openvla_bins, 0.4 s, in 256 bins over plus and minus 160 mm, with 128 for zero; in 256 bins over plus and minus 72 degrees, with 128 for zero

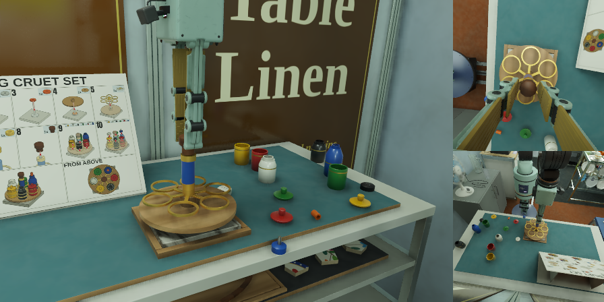R -72 -36 663, -4 95 31, -44 -30 85, 43. Camera 381, 3 -95 -32

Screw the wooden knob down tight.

128 128 128 128 128 128 46
